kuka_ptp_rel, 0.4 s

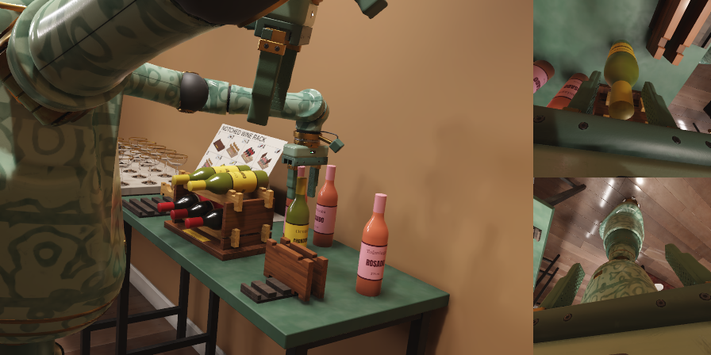R joints 138 71 -98 130 -94 127 -132, 277 -269 451, -9 12 -99, -48 -88 -7, 110. L joints 81 35 -75 53 111 -108 -19, 602 341 197, 0 0 -100, -94 -34 0, 56. Torso joints 376. Base. Camera 69 -852 495, 34 92 -20, 94 -33 9

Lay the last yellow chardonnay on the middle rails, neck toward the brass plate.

L: PTP_REL {A1 0.06, A2 -0.30, A3 0.09, A4 -0.55, A5 0.03, A6 -0.19, A7 -0.67}
L: GRIP(8.6)
